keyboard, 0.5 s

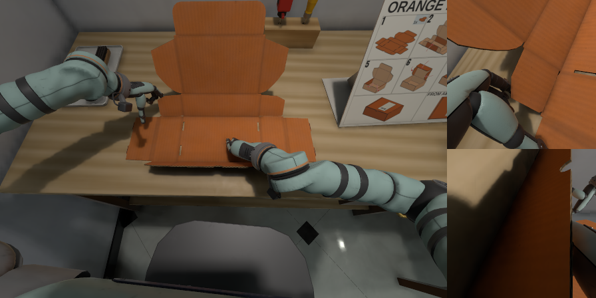R 46 487 232, 14 78 60, -96 -4 28, 58, tips 11 -10 102, 13 85 105, 5 36 63. L -218 462 341, 4 99 -14, -50 -11 -86, 61, tips 13 11 103, 13 -89 104, 5 -37 63. Base. Head 5 52. Camera 497, -2 91 41, 100 2 0

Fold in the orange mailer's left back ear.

R> x15 L> a5 r10 s38 i4 e17 l1 x1
